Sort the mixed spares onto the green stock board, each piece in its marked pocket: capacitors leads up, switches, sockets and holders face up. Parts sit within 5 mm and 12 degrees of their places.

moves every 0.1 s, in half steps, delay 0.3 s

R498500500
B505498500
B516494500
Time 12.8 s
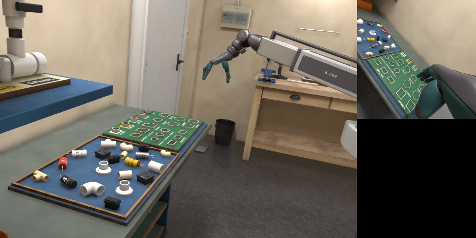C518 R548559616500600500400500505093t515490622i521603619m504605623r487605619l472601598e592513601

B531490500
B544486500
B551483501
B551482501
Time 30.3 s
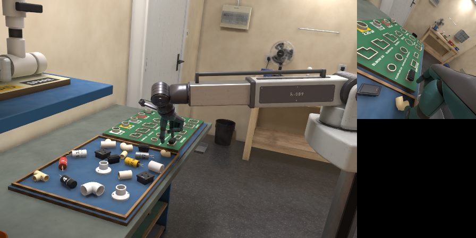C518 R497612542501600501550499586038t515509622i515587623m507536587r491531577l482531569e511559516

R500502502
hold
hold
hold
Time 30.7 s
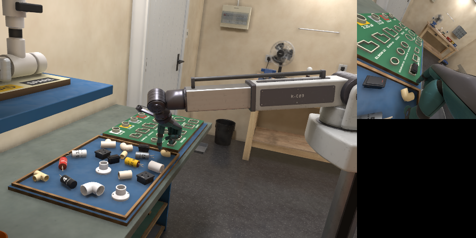C518 R496617539501600500553500585037t515509622i515586623m507536587r491531579l482532570e509563515

Rt500502500i500492501
Rt500506500i500488501
Rt500509500i500486500
Rt500509500i500493500
Ri500496500
Rt500505500
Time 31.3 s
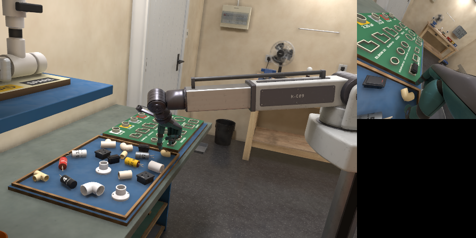C518 R496617539501600500553500585029t515513622i515577623m507536587r491531579l482532570e509563515

Rt500495500i500497500r500500499
Rt501502499i501493499m500499498r500500498l501500499
R498506500t500504500i499500500m499500500r500500499l501500500
R498516502t500506500i499502500
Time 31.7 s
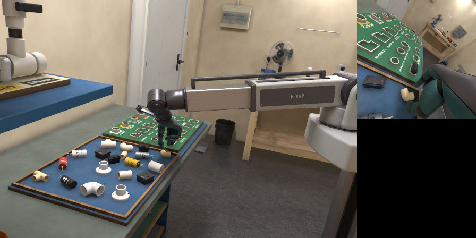C518 R496617539501600500553500585018t515521622i515571623m507536587r491531579l482532570e509563515

R498528502500502500500l500500501
R500536502
R500534500i500501500
R500528502
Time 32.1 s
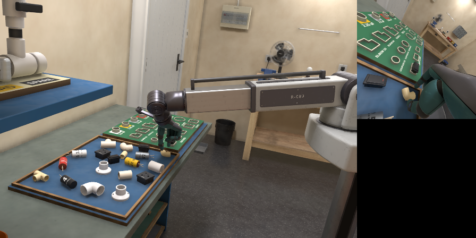C518 R496619539501600500553500585015t515524622i515570623m506536587r491531578l482532570e509564515

R498516502
hold
hold
hold
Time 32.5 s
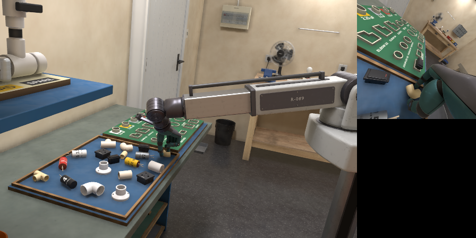C518 R497626539501600500554500584014t515524622i515570623m506537587r491531578l482532570e508570515

Rt500504500i500496500
Rt500506500i501494500
Rt500506500
Rt500505500i501495500
Rt500505499i500495499
Rt500504498i500496499
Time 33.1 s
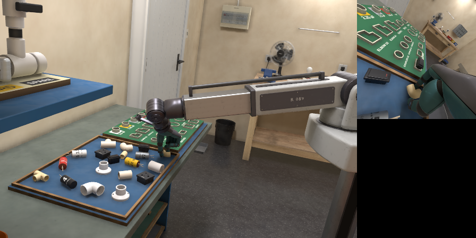C518 R496626539501600500554500584010t515527622i515567623m506536587r491531578l482532570e508571515

Rt501508497i501492499m501499497r500499497l501500498
Rt501512496i502488498m501498496r500499496l502499496
R498494500m501498496r500499496
R498480502t501513496i502487497m500498496r500499496l502500496
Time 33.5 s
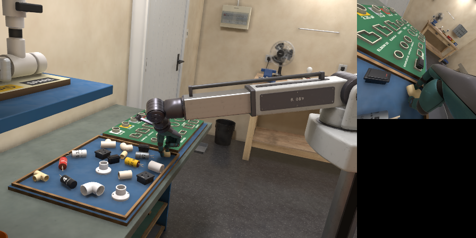C518 R496626539501600500554500584005t515530623i515564623m506536587r491531578l482532570e508570515

R488466513500490500500i501489498m500498496r500499496l502500496
R473456530500476500500m500499496r500499496l501499496
R454460546500460500500m500499496r500499496l501499496
R441470561500448500500t502514496m500499496r500499496l500500496
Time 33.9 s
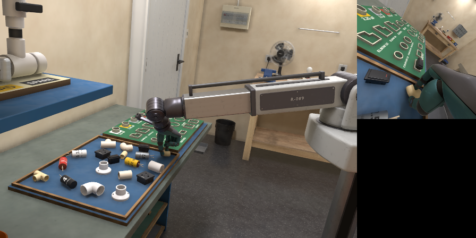C518 R496625539501600500554500584003t515531622i516562622m507535583r491530575l483531566e508569515

R432480569500440502500m500499496r500499496
R429490573500438502500m500499496r500499496l500500498
R429494571500438502500m500499496r500500496l500501498
R429494571500438502500
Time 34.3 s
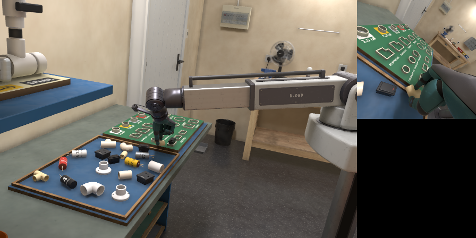C518 R488616547501600500531500595002t515531622i516562622m507533577r492529570l484530560e507562520

R434496568501442504500m500500497r500500497
R439500563501446504500
R451508551500456502500m500501498r500500497
R468516533500470502500
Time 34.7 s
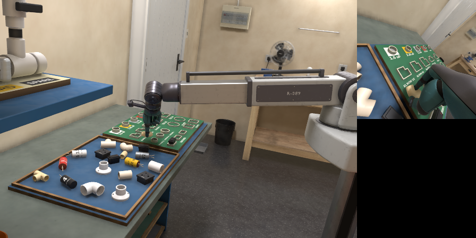C518 R473615562502600499487501599001t515531622i516562622m507532573r492529566l483531557e504560533

R483518518500484502500
R493510507
hold
R500500500500500502500
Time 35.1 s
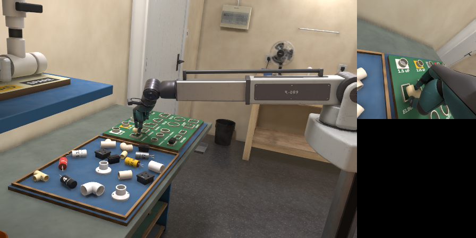C518 R463616572502600500457501590001t515531622i516562622m507532570r492528564l483531556e502562545

hold
hold
R498504500500504500500
R496508503502510500500
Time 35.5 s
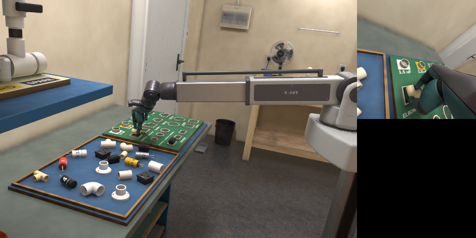C518 R462617573501600500455500589001t515531622i516562622m507533570r492528564l483532556e502563546

R496510503504512499500
R498512500
R500512500
R500512500
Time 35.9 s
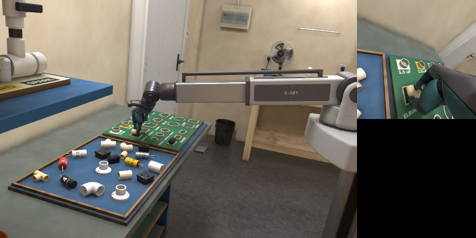C518 R462618574500600501457500591001t515531622i516562622m507533570r492528564l483532556e501564546

R500510500
hold
R498500502
Rt503513496
